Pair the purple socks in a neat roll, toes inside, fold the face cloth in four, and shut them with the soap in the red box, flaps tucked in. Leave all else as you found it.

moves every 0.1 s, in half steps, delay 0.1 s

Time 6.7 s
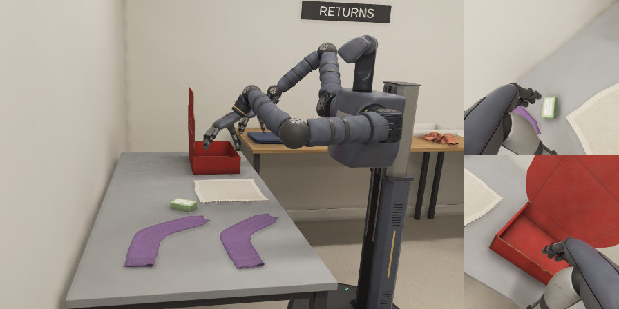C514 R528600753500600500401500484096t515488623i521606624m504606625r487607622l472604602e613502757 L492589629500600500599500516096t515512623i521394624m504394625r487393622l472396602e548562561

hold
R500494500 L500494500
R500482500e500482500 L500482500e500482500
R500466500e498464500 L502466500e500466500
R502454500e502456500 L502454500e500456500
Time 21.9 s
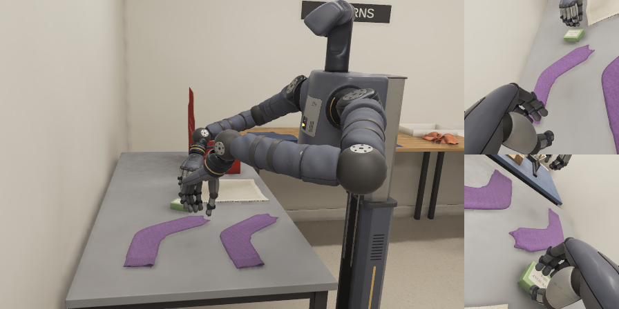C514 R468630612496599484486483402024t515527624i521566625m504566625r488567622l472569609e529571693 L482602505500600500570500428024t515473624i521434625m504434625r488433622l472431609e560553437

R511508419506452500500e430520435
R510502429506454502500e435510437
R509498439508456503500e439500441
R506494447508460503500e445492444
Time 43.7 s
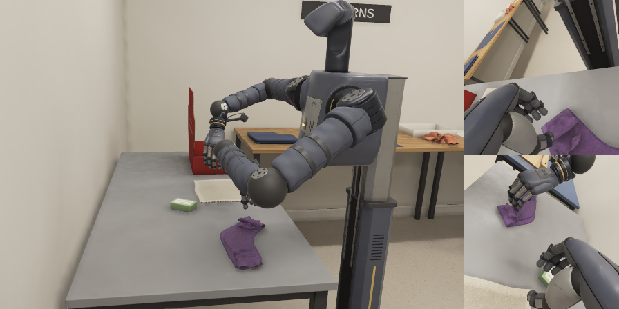C514 R489607628500600500490500401040t515519624i521574625m504575626r487575621l472576610e543541706 L517623570500600500432500426027t515474624i521432626m504432625r488432622l472430609e520577479

L504500504496500504500
hold
hold
hold
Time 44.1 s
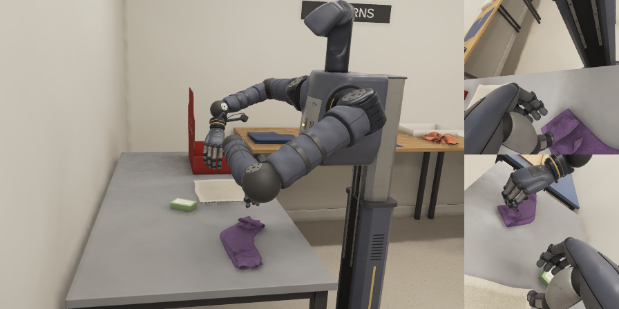C514 R489607628500600500490500401040t515519624i521574625m504575626r487575621l472576610e543541706 L519623572494600494433491427027t515474624i521432626m504432625r488432622l472430609e517576482

hold
hold
L500500498
hold
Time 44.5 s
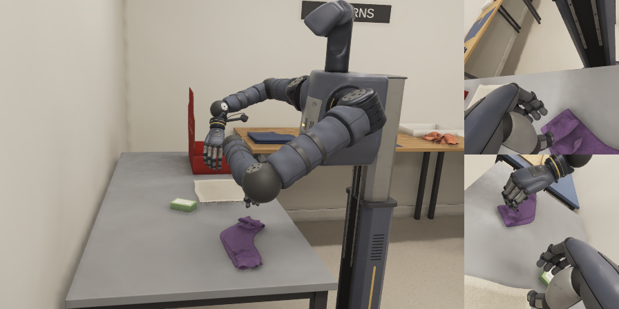C514 R489607628500600500490500401040t515519624i521574625m504575626r487575621l472576610e543541706 L519623572494600494433491427027t515474624i521432626m504432625r488432622l472430609e517576482

hold
hold
L515528515489500509500e488500525
L526556528479500518500
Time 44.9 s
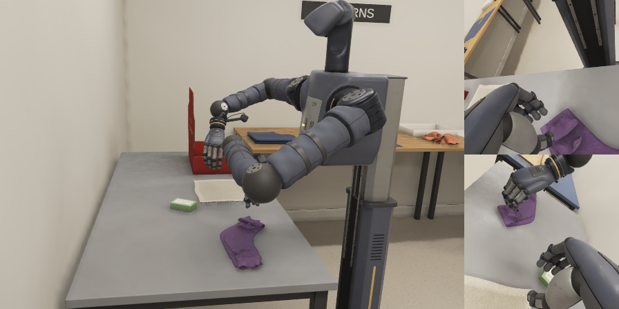C514 R489607628500600500490500401040t515519624i521574625m504575626r487575621l472576610e543541706 L519623571494600494433492427027t515474624i521432626m504432625r488432622l472430609e518576482

L522560526483500515500
L513552515491500509500
L506548503
L502542500
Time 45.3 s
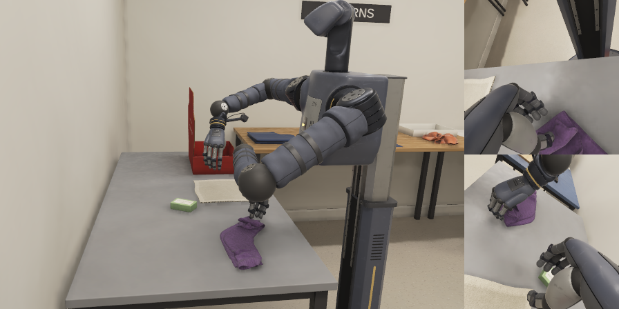C514 R489607628500600500490500401040t515519624i521574625m504575626r487575621l472576610e543541706 L523635576484597482434476429027t515474624i521432626m504432625r488432622l472430609e516579491

L500524498
hold
L500504500
hold
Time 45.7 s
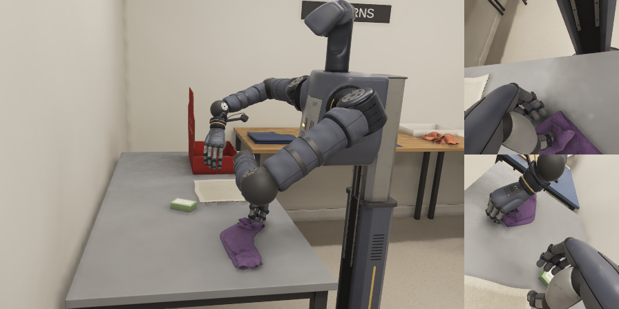C514 R489607628500600500490500401040t515519624i521574625m504575626r487575621l472576610e543541706 L523641576484597482434476429027t515475624i521433625m504432625r488432622l472430609e517581491

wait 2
L496504496t500495500i500502500m500504500r500505500l500504500
L496504494i500504500m500505500l500505500
L493504493t500494500r500506500l500505500
L494504495t500494499i500504500m500505500r500506500l500505500
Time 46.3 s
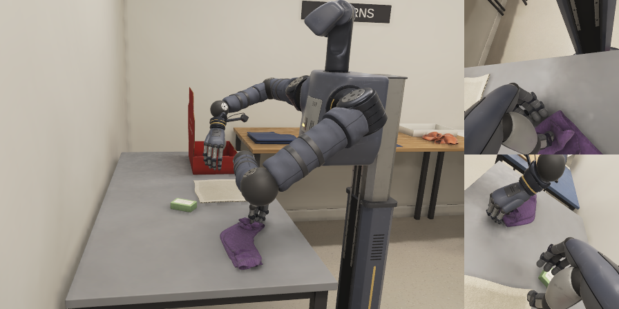C514 R489607628500600500490500401040t515519624i521574625m504575626r487575621l472576610e543541706 L523641576484597482434476429022t515473625i521436625m504435625r488435622l472433609e517581491

L496504494i500504500m500505500r500506500l500505500
L496504494t500495500m500505500r500506500l500505500
L496506494i500504500m500505500r500506500l500505500
L494506495t500496500i500504500m500505500r500506500l500505500
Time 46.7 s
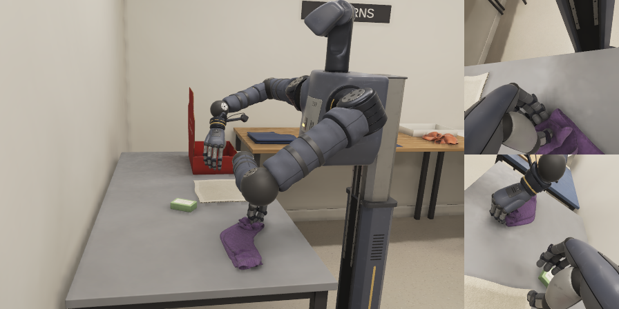C514 R489607628500600500490500401040t515519624i521574625m504575626r487575621l472576610e543541706 L522641575484597482434476429014t515469624i521440625m504440625r488441622l472438609e517581490

L493506493t500499500i500504500m500505500r500506500l500505500
Li500505500m500506500r500506499l501505500
L496506494i500506500m500506500r500505499l501505500
L496504494500500500500i500506500m500507499l500505500
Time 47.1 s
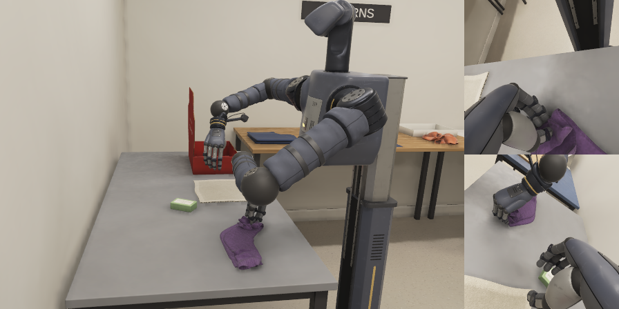C514 R489607628500600500490500401040t515519624i521574625m504575626r487575621l472576610e543541706 L521641574484597482434476429008t515467625i521443626m504445626r488449622l472445609e517581490

Li500507499m500507499r500502500l500504500
L498500496502500498500t500497499i500506498m500503499
L493490493511500489500t501481494i499510496m500505497
L489482487520500480500t504466486i498516493m501508495
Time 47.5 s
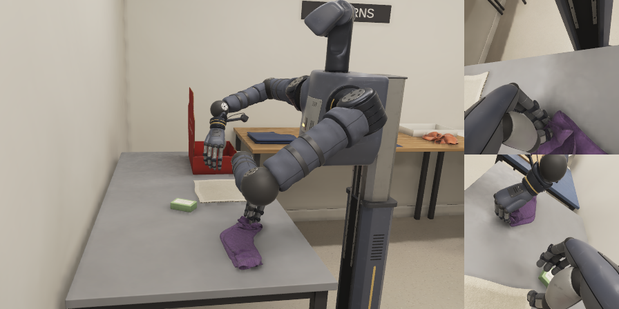C514 R489607628500600500490500401040t515519624i521574625m504575626r487575621l472576610e543541706 L521641574484597482434476429002t515468625i521450625m504451626r488453622l472450609e517581489

L489474485526500476500t506457477i498521489m501512493
L489470487526500476500
L489470487526500476500
L489470487526500476500i497523488m499514492
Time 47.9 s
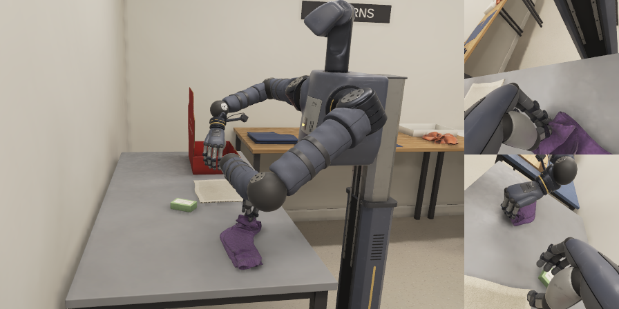C514 R489607628500600500490500401040t515519624i521574625m504575626r487575621l472576610e543541706 L519636572500600500432500427000t516464624i521450625m506450626r488453622l472451609e521581481

L485472483526500476500
L480476478524500476500t505460478
L474480472524500476500
L469484466526498476500
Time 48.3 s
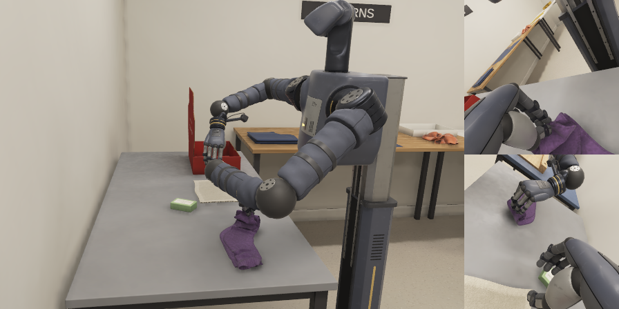C514 R489607628500600500490500401040t515519624i521574625m504575626r487575621l472576610e543541706 L517629569518596519434526429000t516463624i522450626m505450626r488453622l472451609e526584476

L467490465526498478500t505460478m500515492
L467496465524500478500e506508502
L465506463524502476500
L465518461524502478500t505460478i496525487
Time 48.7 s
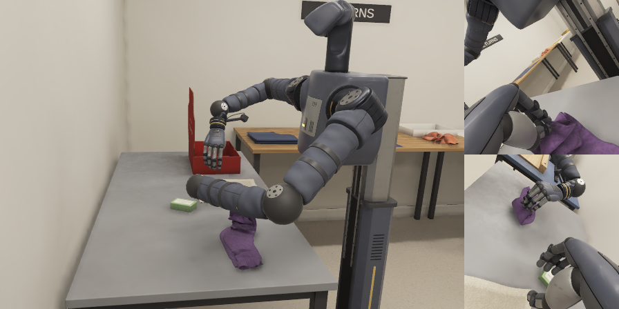C514 R489607628500600500490500401040t515519624i521574625m504575626r487575621l472576610e543541706 L510626562534586538442551436000t516462624i522449626m504450626r488453622l472451609e529586475

L467530465522500480500
L471534468517500483500
L478538474509500491500
L482538479i496526487
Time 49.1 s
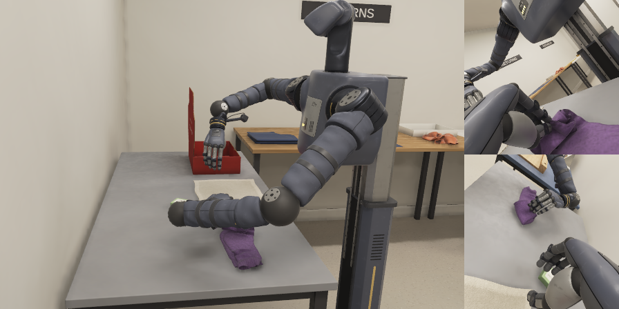C514 R489607628500600500490500401040t515519624i521574625m504575626r487575621l472576610e543541706 L504630555546573550451568446000t516461624i522448626m504451626r488453622l472451609e529590481

L491524489
L498508496
L500502500
hold
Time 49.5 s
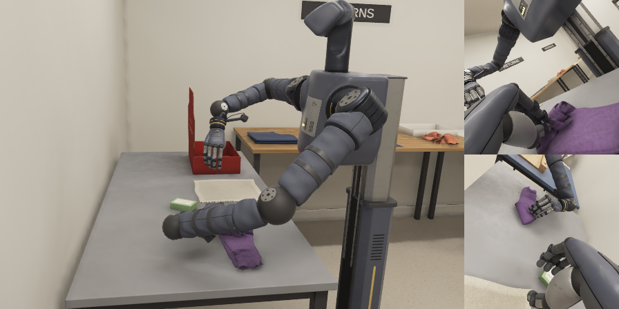C514 R489607628500600500490500401040t515519624i521574625m504575626r487575621l472576610e543541706 L501637551548571552452571448000t516461624i522448626m504451626r488453622l472451609e527591485

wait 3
L500498500
L500496500t503468483i497520490m501509494r500497501l499497501
L500496500t501489494i499501498m500494498r500492500l498490501
L500496500t499511501i499486500m499486500r499483500l499481501
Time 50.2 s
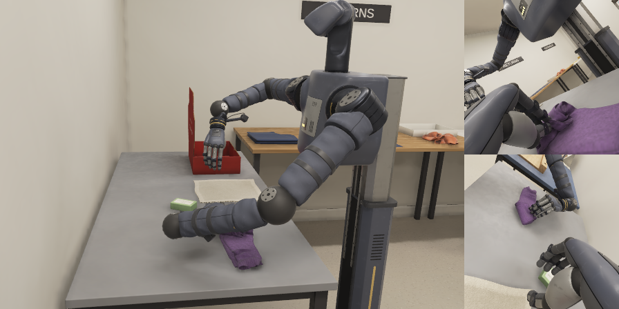C514 R489607628500600500490500401040t515519624i521574625m504575626r487575621l472576610e543541706 L501636552548571552452571448000t517460624i522448626m505450626r488451622l472449610e527591485

L500496500t498517501i499483500m498484499r500481500l501481500
L496492496t499521502i499483499m499483499
L478476476t499510500i500492499m500491499r500492500l501494499
L462460457t500503500m500496500e479468488
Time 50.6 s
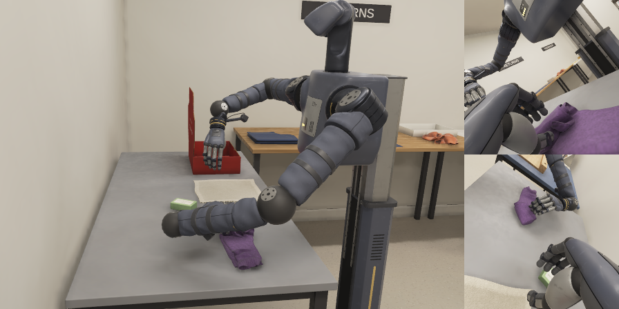C514 R489607628500600500490500401040t515519624i521574625m504575626r487575621l472576610e543541706 L500634551548571552452571448030t515476624i521430625m504431625r487432622l472429610e527590484

L471454468493500507500t500499500i500501500m500500501
L491458491485500513500
L506466505479500518500
L511472509476500522500
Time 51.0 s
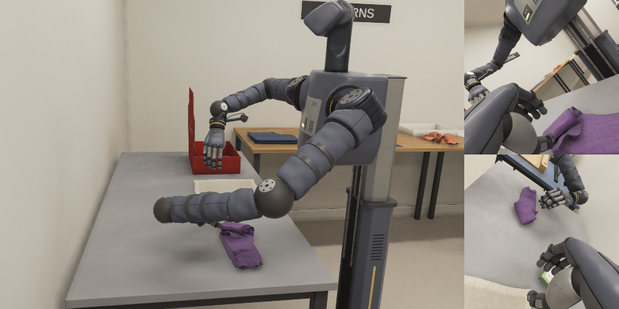C514 R489607628500600500490500401040t515519624i521574625m504575626r487575621l472576610e543541706 L495625545542578546447563443031t515476624i521430625m504430625r487430622l472428609e525584479

L513480511476500522500
L513486515476500522500
L518490521476500522500
L522494524476500522500
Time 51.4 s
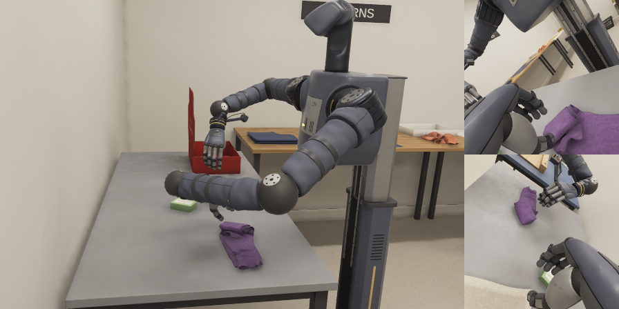C514 R489607628500600500490500401040t515519624i521574625m504575626r487575621l472576610e543541706 L497622547530590532439544434031t515476624i521430625m504430626r487430622l472428609e526579472

L526500526476500522500
L527502530476500522500e488478497
L527504530476500522500
L527504530476500522500
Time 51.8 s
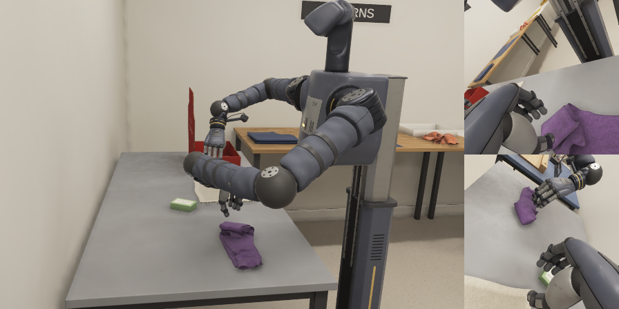C514 R489607628500600500490500401040t515519624i521574625m504575626r487575621l472576610e543541706 L502622552513598514434519428031t515476624i521430625m504430626r487430622l472428609e524574470

L527504530476500522500
L526504528478500522500
L515502517487500513500
L504500504496500504500
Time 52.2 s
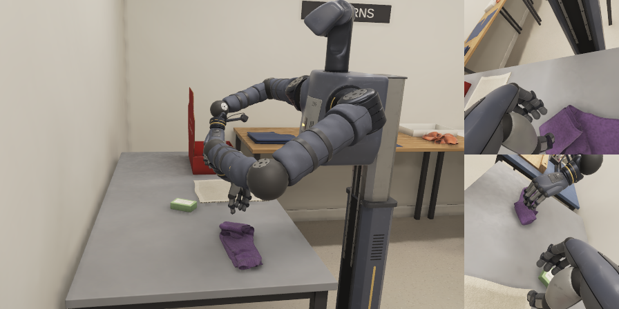C514 R489607628500600500490500401040t515519624i521574625m504575626r487575621l472576610e543541706 L507623559495600494432492427031t515476624i521430625m504430626r487430622l472428609e520571473

hold
hold
L509514509491500509500
L518530521479500518500
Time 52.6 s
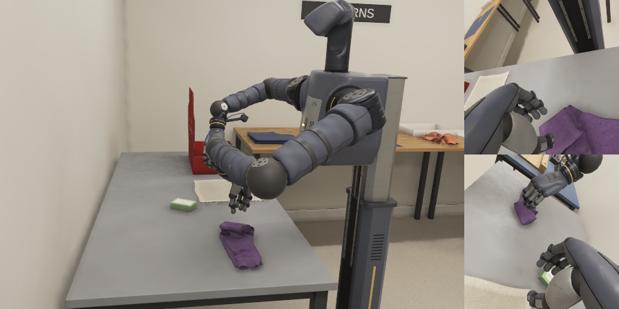C514 R489607628500600500490500401040t515519624i521574625m504575626r487575621l472576610e543541706 L507623559494600493433491427031t515476624i521430625m504430626r487430622l472428609e519570473

L522536524476500522500
L520536520478500522500
L513538513485500515500
L509540507493500507500
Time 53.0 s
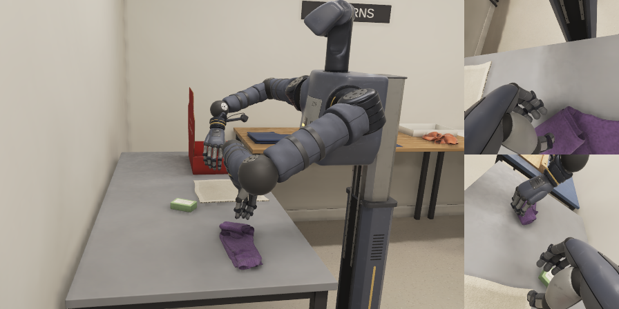C514 R489607628500600500490500401040t515519624i521574625m504575626r487575621l472576610e543541706 L511632563478594476436467430031t515476624i521430625m504430626r487430622l472428609e515571481

L504542504
L500540500
L500524500
L500508500
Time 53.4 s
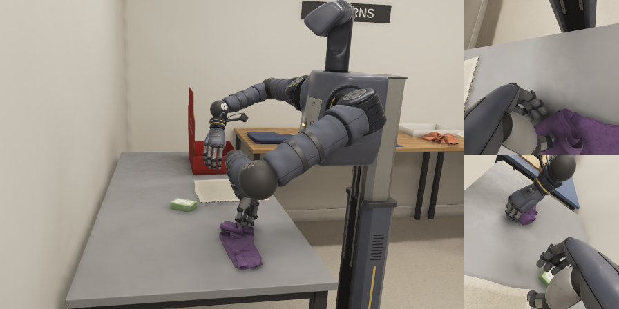C514 R489607628500600500490500401040t515519624i521574625m504575626r487575621l472576610e543541706 L512640563477594474437465431031t515476624i521431625m504430625r487430622l472428609e516575485

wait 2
Li500498501
hold
Li500497501
Lt500495500i500503501m500505500r500506500l500505500
L498504496i500504500
L496504494i500505500m500505500r500506500l500505500
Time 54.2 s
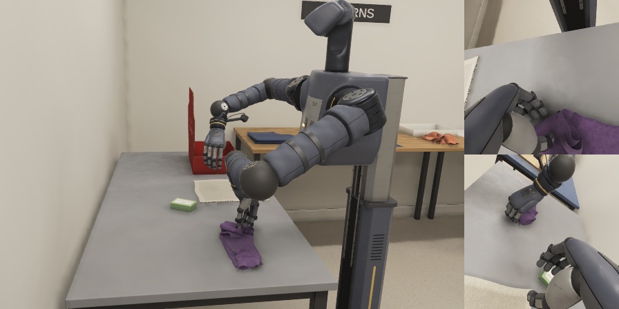C514 R489607628500600500490500401040t515519624i521574625m504575626r487575621l472576610e543541706 L512640564476594474437465431029t515476624i521432625m504431625r487431622l472429609e516575485

L493504493t500496500i500506500m500505500r500506500l500506500
L496504494t500496500m500505500r500506500l500506500
L496504494t499496500i500505500m500505500r500506500l501506500
L496504494t499496500i500506500m500505500r500506500l501506500e498492496
